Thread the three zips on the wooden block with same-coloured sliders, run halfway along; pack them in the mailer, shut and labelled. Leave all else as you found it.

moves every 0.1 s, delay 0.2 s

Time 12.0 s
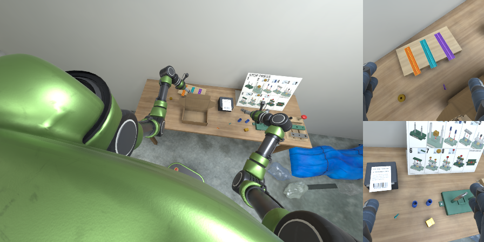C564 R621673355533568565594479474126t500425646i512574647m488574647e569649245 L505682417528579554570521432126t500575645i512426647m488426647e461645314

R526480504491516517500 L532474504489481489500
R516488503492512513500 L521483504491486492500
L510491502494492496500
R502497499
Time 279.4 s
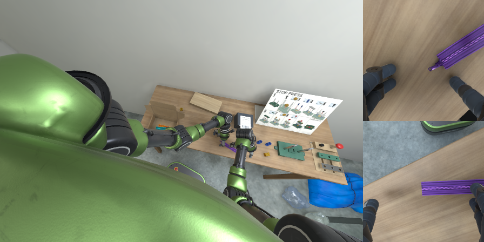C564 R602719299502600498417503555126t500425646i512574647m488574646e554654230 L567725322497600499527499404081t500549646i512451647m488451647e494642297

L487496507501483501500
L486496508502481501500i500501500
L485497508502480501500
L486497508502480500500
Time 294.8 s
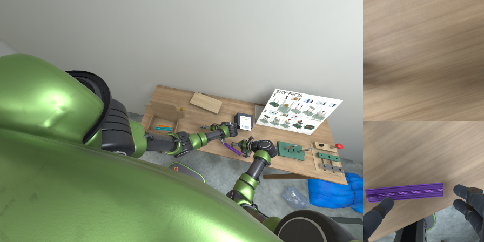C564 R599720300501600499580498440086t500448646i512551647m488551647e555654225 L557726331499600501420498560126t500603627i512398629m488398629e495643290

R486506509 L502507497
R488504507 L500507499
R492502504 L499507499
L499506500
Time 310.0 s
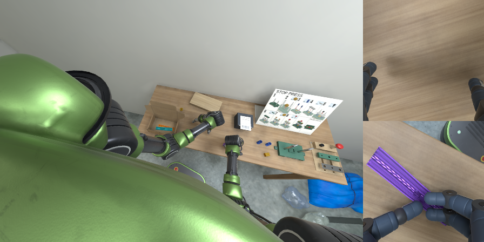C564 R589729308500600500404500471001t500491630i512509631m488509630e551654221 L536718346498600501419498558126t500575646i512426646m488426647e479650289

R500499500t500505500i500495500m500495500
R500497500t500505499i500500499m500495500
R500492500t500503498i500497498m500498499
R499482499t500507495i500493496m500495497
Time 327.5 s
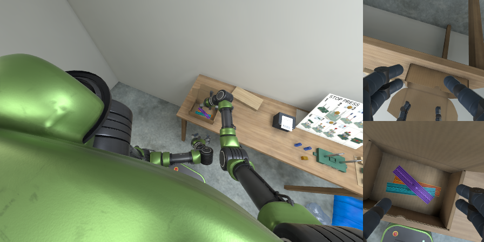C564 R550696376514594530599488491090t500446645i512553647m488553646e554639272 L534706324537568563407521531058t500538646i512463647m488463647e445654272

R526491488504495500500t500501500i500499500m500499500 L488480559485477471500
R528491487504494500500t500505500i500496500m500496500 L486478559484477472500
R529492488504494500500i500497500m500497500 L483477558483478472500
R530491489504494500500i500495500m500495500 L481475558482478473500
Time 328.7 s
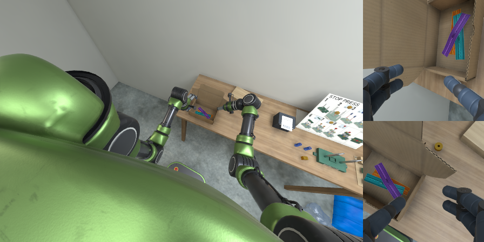C564 R576686369501589546599491515053t500465645i512536646m488535646e565643263 L517683382553565555473574439058t500538646i512463647m488463647e459654282

R507485512506490503500 L498486545472481480500
R505487512505491503500 L506494538472483482500
R504491511505492503500 L512500530474486485500
R501496510504493502500 L514504522477488488500
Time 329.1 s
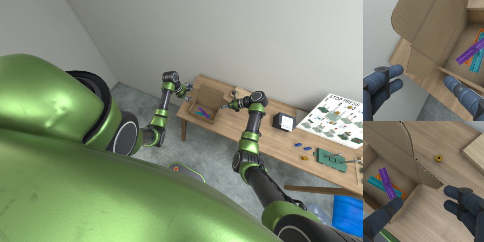C564 R580681372492585552596493526057t500462646i512537647m488537646e569640266 L514677398557567547506554416058t500538646i512463647m488463647e461649302

R501497509504494502500 L513506516479489491500
R500498507503495502500 L510505511483492493500
L505503506490495496500
L502501501
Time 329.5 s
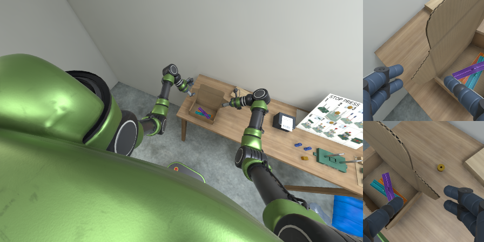C564 R580680376486582555594494534058t500462646i512537647m488537646e572637270 L518679406561571536525527407058t500538646i512463647m488463647e463643316

hold
hold
hold
hold
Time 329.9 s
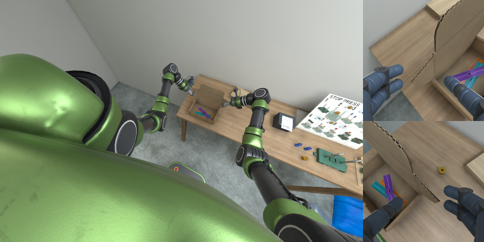C564 R580679377484582556593495536058t500462646i512537647m488537646e572636271 L519680407562571534528520406058t500538646i512463647m488463647e463641320

hold
R500500499
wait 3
R499506503 L505505502490500506500
R498513507 L510511504481500510500
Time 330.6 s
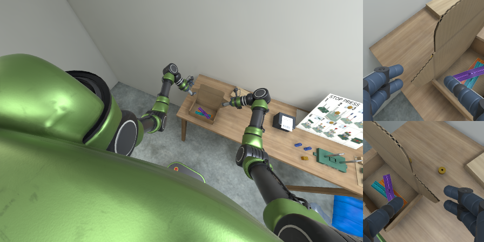C564 R580680377484582556593494536058t500462646i512537647m488537646e572636272 L519680407562571534528520406058t500538646i512463647m488463647e463641320

R497518511 L513515506482500510500
R497519513 L514518504
R496516511 L511516502
R496512507 L508512500
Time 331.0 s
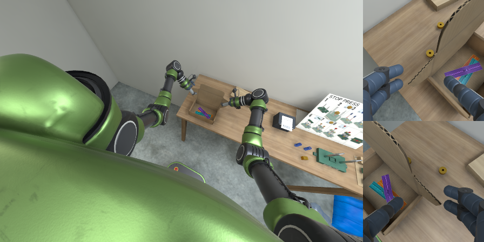C564 R580683379484582556593495535058t500462646i512537647m488537646e573634274 L522683409556580523527508404058t500538646i512463647m488463647e467635328

L505506500
hold
R500500499
hold
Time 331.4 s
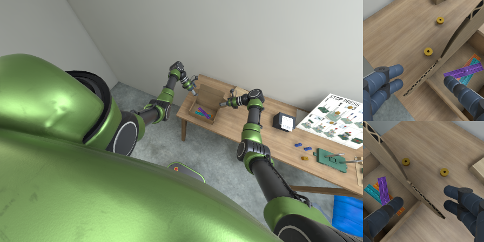C564 R578688382484582555593495536058t500462646i512537647m488537646e573632276 L525688409554582520527506404058t500538646i512463647m488463647e469633331

hold
hold
hold
hold
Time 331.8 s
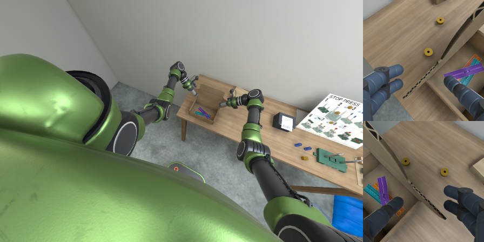C564 R578688382484582555593495536058t500462646i512537647m488537646e573632277 L525689409554582520527506404058t500538646i512463647m488463647e469632331

R500498498 L500498497
hold
hold
hold
Rt500504500i500496500m500496500 Lt500496500i500504500m500504500
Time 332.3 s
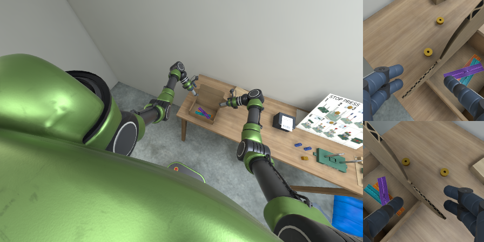C564 R578688382484582556593495536058t500462646i512537647m488537646e573632277 L525688409554582520527506404058t500538646i512463647m488463647e469633331

Rt500505500i500495500m500495500 Lt500495500i500505500m500505500
Rt500505500 Lt500495500m500505500
Rt500505500i500495500m500495500 Lt500495500i500505500m500505500
Rt500505500i500495500m500495500 Lt500495500i500505500m500505500
Rt500505500i500495500m500495500 Lt500495500i500505500m500506500
Rt500505500i500495500m500495500 Lt500495500i500505500m500506500
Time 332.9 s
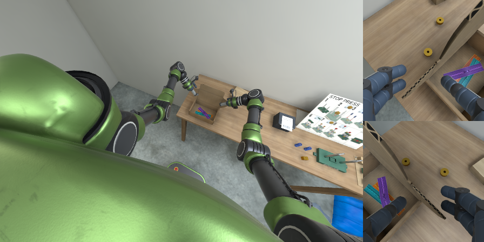C564 R578688382484582556593495536048t500467646i512533647m488532646e573632277 L525688409554582520527506404048t500533646i512468647m488468647e469633331

Rt500505500i500495500m500495500 Lt500494500i500505500m500506500
Rt500505500i500495500m500495500 Lt500494500i500505500m500506500
Rt500505500i500495500m500495500 Lt500494500i500505500m500506500
Rt500505500i500495500m500495500 Lt500494500i500505500m500506500
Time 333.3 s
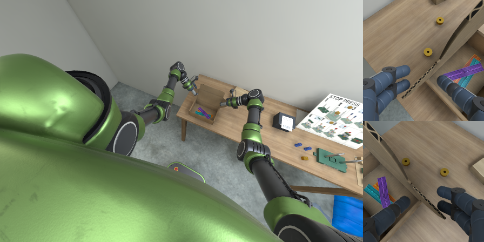C564 R578688382484582556593495536036t500473646i512527647m488526646e573632277 L525688409554582520527506404036t500527646i512473647m488474647e469633331

Rt500505500i500495500m500495500 Lt500494500i500505500m500506500
Rt500505500i500495500m500495500 Lt500494500i500505500m500506500
Rt500505500i500495500m500495500 Lt500494500i500505500m500506500
Rt500505500i500495500m500495500 Lt500494500i500505500m500506500
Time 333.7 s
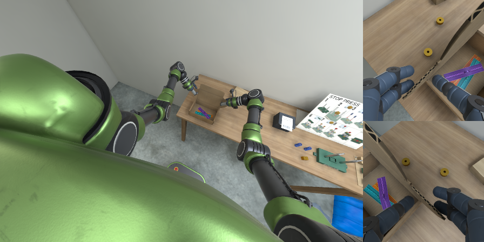C564 R578688382484582556593495536025t500479646i512521647m488521647e573632277 L525688409554582520527506404023t500520646i512479647m488481647e469633331

Rt500505500i500495500m500495500 Lt500494500i500505500m500506500
Rt500505500i500495500m500495500 Lt500500499i500505500m500501499
Rt500501500i500495500m500500499 Li500505500
Ri500495500 Lt500501499i500505500
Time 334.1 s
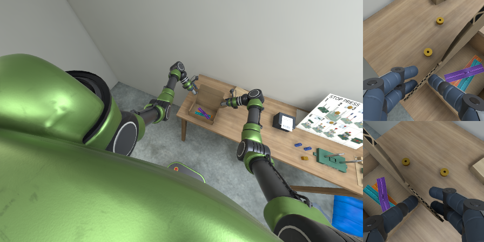C564 R578688382484582556593494536015t500484646i512516647m488516647e573632277 L525688409554582520527506404013t500515646i512484647m488485648e469633331

Ri500495500m500501499 Li500505500
Ri500495500 L500498499i500505500
Ri500495500 Li500505500
Rt500502499i500499499 Lt500496499i500503499m500503499
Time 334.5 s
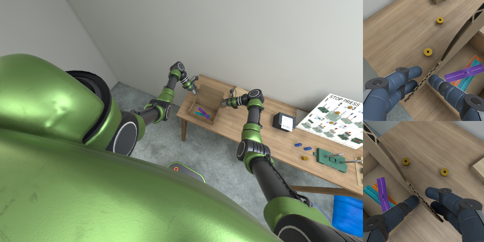C564 R578688382484582555593495536012t500485646i512510647m488517646e573632277 L525688409554582520527506404011t500516645i512490647m488485647e469633331

Rt500510496i500494497m500494498 Lt500487495i500508496m500510497
Rt500518492i500489494m500487495 Lt500480490i500513492m500516493
Rt500522489i500485492m500482493 Lt500480489i500514492m500518492
Rt500518491m500483493 Lt500482491i500512494m500519492
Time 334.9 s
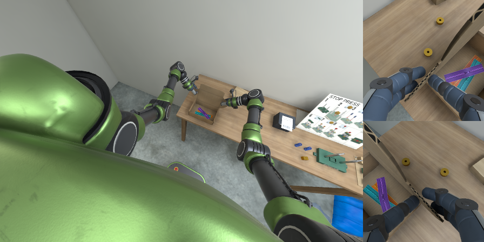C564 R578688382484582556593495536008t500487645i512506646m488517646e573632277 L525688409554582520527506404006t500514645i512495646m488486647e469633331

R500498498500501500500i500487493m500483493 L499499498500499500500
R500498497500502500500 L499499498500498500500t500484492
R499499497500504500500 L499499497500496500500m500517493
R499499496500505500500 L499498496500495500500t500483492
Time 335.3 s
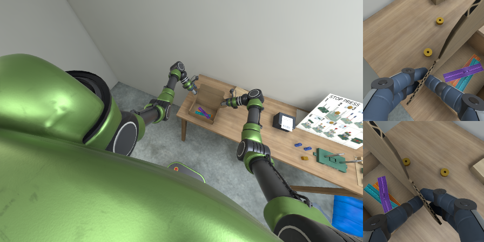C564 R578688382484582555593494536000t500492643i512503644m488514645e573632277 L525688409554582520527506404000t500510643i512498644m488489645e469633331

R498499496500506500500 L499498495500494499500
R498499495501507500500 L498499495500493499500
R497499495501508500500 L498499495500492499500
R497499495501509501500 L499499495500492499500
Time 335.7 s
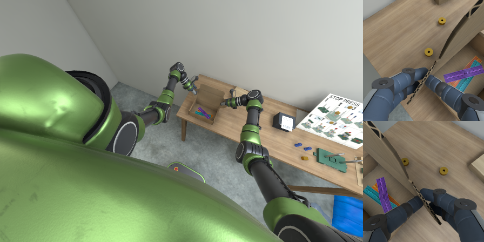C564 R578688382486582556595494531000t500491643i512503644m488513645e572634275 L525688408553582522531506405000t500510643i512499644m488489646e468635328

R497499496501509501500 L499499494500491499500
R497499495501510501500 L499499494500490499500
R496499496501510500500 L500500493500489499500
R495499495501511501500 L500499493500489499500
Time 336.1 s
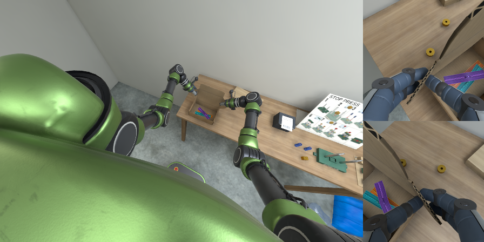C564 R577688381491581558597495522000t500491643i512503644m488513645e570637271 L525688407552581527540506408000t500510643i512499644m488489646e467638324

R495499495502512501500 L501499492500488498500
R494500495502513501500 L501499492500488498500
R493500496502513501500 L502500492500487498500
R492500496502513501500t500515493i500486493 L502500492500487498500
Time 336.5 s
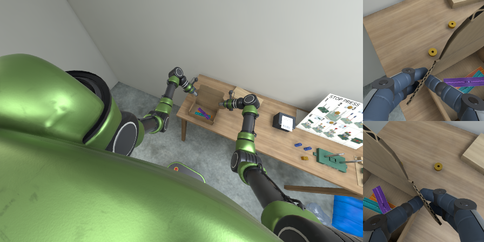C564 R576688380498581559599495510000t500492643i512503644m488513645e567641266 L524688406549581533551505414000t500510643i512498644m488489646e466642318

R492500497502514501500 L503500491500486498500t500485493i500513493m500517492
R492499498502514501500 L504499491500486497500
R492499498502514502500i500484491 L505500491500486497500
R491499498503514502500 L505499492501486497500
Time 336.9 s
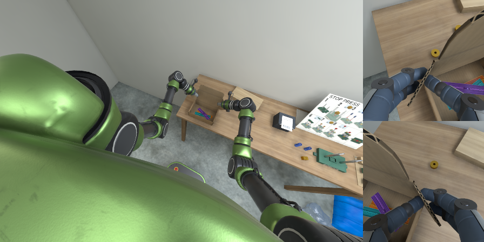C564 R574688379507580560600496495000t500492643i512504645m488513645e563644261 L524688404544580540563504423000t500509643i512497644m488489646e465645311

R491500499503513502500 L506500492501487497500i500515492
R491500500503513501500 L506500492501487497500
R491500500502515501500t500513493i500482490m500487494 L506500492500485497500i500517491m500514494
R491500500502518501500 L507499493500482498500
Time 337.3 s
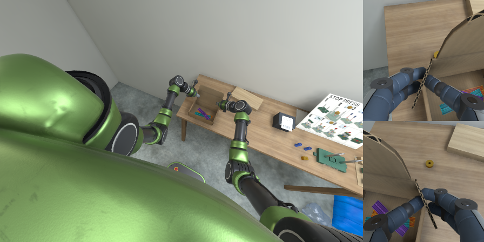C564 R573688378515578560598498478000t500493643i512505645m488511644e560647256 L525688402539579548575502434000t500508643i512496645m488491645e464648304

R491499501502520501500 L507499494500481498500
R492499501502520501500t500513494i500480489m500489496 L507499494501480498500
R492499502502519501500 L507500494501481498500
R492499501503517501500 L507500494501482497500i500518490m500512495
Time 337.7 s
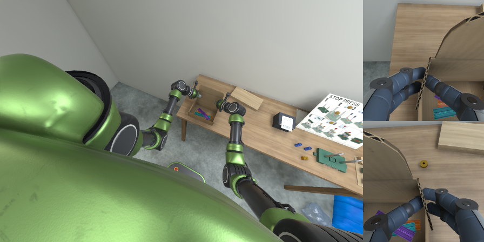C564 R571689378526578557591499459000t500493643i512506645m488510644e557648254 L526689401531578555587500450000t500508643i512496645m488492644e464650298

R491501497507512498500 L503502491505488495500
R490504492512506495500 L500504487511494493500
R489507486516502492500 L496507482516499492500t500487493i500519489m500511495
R489509482519499491500i500478488m500491496 L494509480519501491500
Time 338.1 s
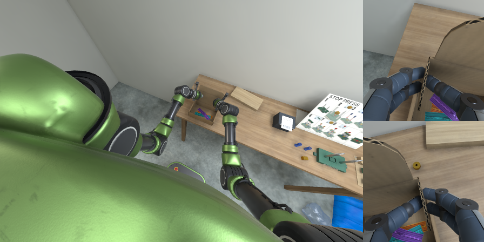C564 R570689378537576554581502441000t500493643i512506645m488509644e554649252 L527689400521576561595498470000t500508643i512495645m488492644e463652292

R489512482517496491500 L492511480518504492500
R491513482514493491500 L492513482515507494500
R493515483510490491500 L492515484513510497500i500521489m500510496
R494516484508489491500 L492516485512511499500
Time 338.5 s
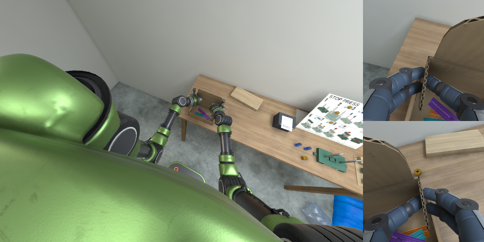C564 R567691374544561566581506441000t500493644i512506645m488509644e553652241 L525691396527561575595495470000t500508643i512495645m488493644e458654281

R494517485506489491500 L493517486511511501500
R495517487505491491500 L494517488510510502500
R496514492503493493500 L497514491
L500510495503504501500
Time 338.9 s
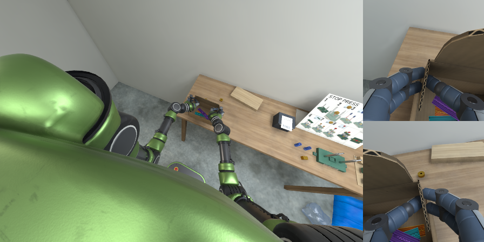C564 R566695370542548577587503451000t500493644i512506645m488509644e552654233 L522695392537548579591497459000t500509643i512495644m488492645e455654275

Ri500478488m500493497
hold
hold
R498504499 L501504496
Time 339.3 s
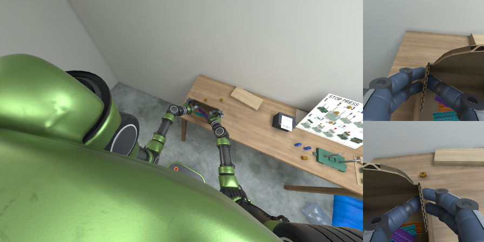C564 R565697368540542581589500455000t500492644i512505644m488508644e552654231 L521697390541543580589500455000t500509643i512496644m488493645e455654274

R497504497 L500504494
R496504495 L499504492
R495503494 L499503491
Ri500478487m500495498 L499502492
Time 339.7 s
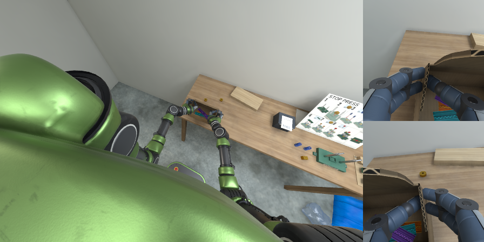C564 R565697367540543581590500455000t500492644i512505644m488508644e552654230 L520697389541543580589500455000t500509643i512496644m488493645e454654273

R496501496
Li500520488m500508496
hold
hold
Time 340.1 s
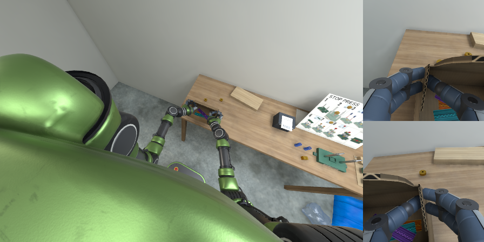C564 R564697365540543581589500455000t500492644i512505644m488508644e552654228 L519698387541544580589500455000t500509643i512496644m488494645e454654271

R498501499t500511495i500483491m500496499
R498500499t500504498i500494497m500499499
R497499497t500499500i500501500m500501500
R496498495t500498500i500502500m500502500
R494494489t500496500i500502500m500503500
R492491484t500496500i500502500m500503500
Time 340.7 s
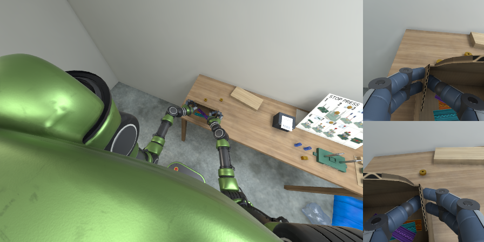C564 R564697365540543581590500456000t500491644i512507645m488509644e552654228 L520698387541544580589500454000t500509643i512496643m488494644e454654271

R492487478i500500499
R493485476
R495489482m500498500
R497493490t500498501i500503501m500500501
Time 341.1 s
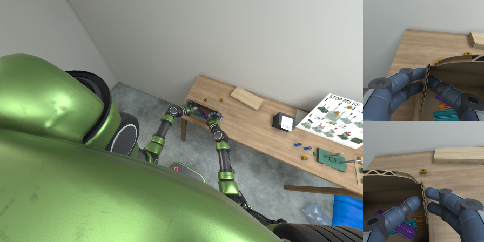C564 R561695360540544581590499456007t500487644i512510645m488512645e551654223 L520698387541544580589500454000t500510643i512496643m488494644e454654271

Rt500497501i500505502m500502502
Rt500497501i500505502
R500500499i500504501m500503501
hold
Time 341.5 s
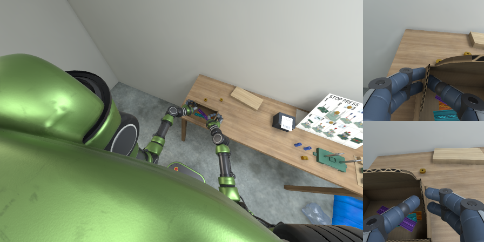C564 R560692356540544581590499456009t500486645i512512645m488513645e551654218 L520698387541544580589500454000t500510643i512496643m488494644e454654271

Rt500499500 L501502498500500501500
R500500499
R500501499
R500501500
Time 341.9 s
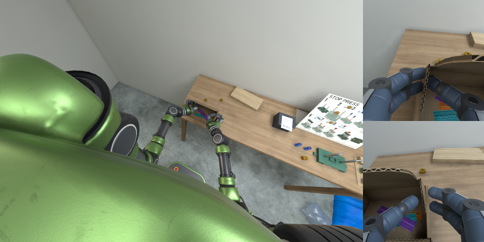C564 R560692356540544581590499456015t500484645i512515646m488515646e551654218 L520698387541544580589500454000t500510643i512496643m488494644e454654271

Li500520489m500507497
hold
hold
R492490493496496495500t500497500i500504500m500503500
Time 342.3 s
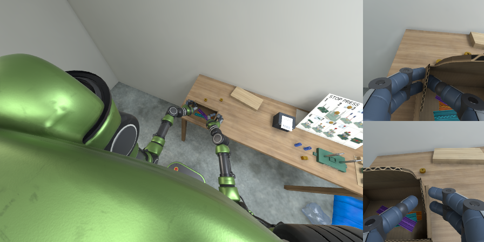C564 R560693356540544581590499456015t500483645i512515646m488516646e551654218 L520698387541544580589500455000t500510643i512496643m488494644e454654271

R483481488492491489500
R476474486489488484500t500497500m500503500
R473473487487486481500
R472474490485484478500
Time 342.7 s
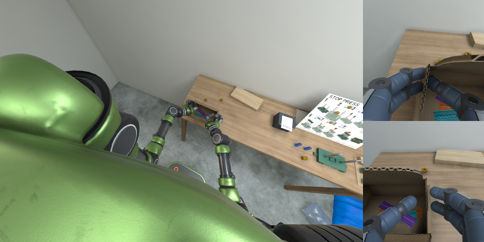C564 R557689354538545581592490462020t500481645i512518646m488518646e551654217 L520698387541544580589500455000t500510643i512496643m488494644e454654271

R473476492482482475500
R478480496481480472500
R484484500480479471500
R490487505479478471500
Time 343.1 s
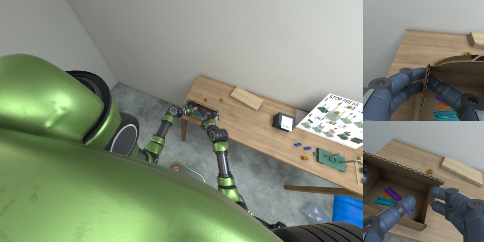C564 R547681351535550579591461484022t500480645i512519646m488519646e552654218 L520698387541544580589500455000t500510643i512496643m488494644e454654271

R494487509478477471500
R496486512478477472500
R497485514479478473500
R496485514480480476500
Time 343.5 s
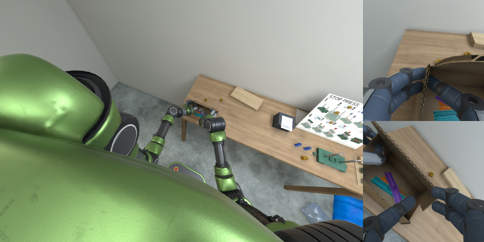C564 R544676353533556576572433518022t500480645i512519646m488519646e550654229 L520698387541544580589500455000t500510643i512496643m488494644e454654271

R496486513482482480500
R497489511484484483500
R498492509487487485500
R498495506491491490500
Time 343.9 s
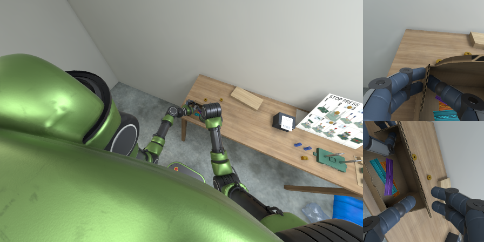C564 R543672358532564570544424548022t500480645i512519646m488519646e547651245 L520698387541544580589500455000t500510643i512496643m488494644e454654270

hold
R500499500498499498500
hold
hold
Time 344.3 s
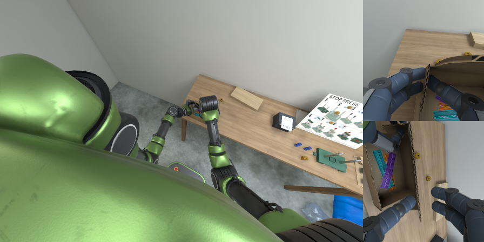C564 R542671360533567567530426560022t500480645i512519646m488519646e545648253 L520698387541544580589500455000t500510643i512496643m488494644e454654270

hold
R501505500499501501500
R503511501499502501500
R505517505498502501500
R507519510498501501500 Lt500485493m500506497
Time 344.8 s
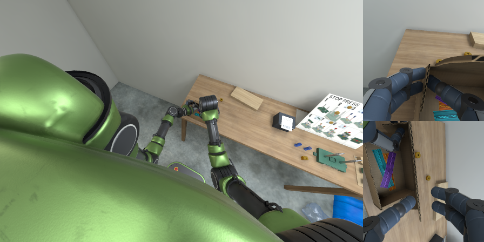C564 R542671360533567566530426560022t500480645i512519646m488519646e545648253 L520698387541544580589500455000t500510643i512496643m488494644e454654270

R508520513
R507518512
R505513507
hold
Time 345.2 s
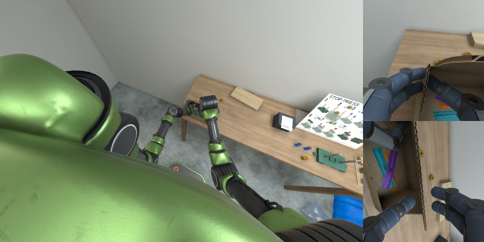C564 R544677363534569564532428561022t500480645i512519646m488519646e545647256 L520698387541544580589500455000t500510643i512496643m488494644e454654270

R501501500
hold
hold
hold
Rt500504500i500497500m500496500
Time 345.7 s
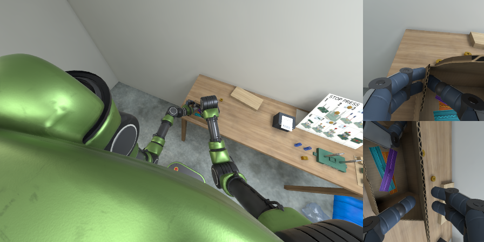C564 R545680365533569564532428561022t500480645i512519646m488519646e546647257 L520698387541544580589500455000t500510643i512496643m488494644e454654270

Rt500505500i500496500m500495500
Li500521488m500506498
Rt500505500i500496500m500495500
Rt500505500i500496500m500495500
Rt500505500i500496500m500495500
Rt500505500i500496500m500495500
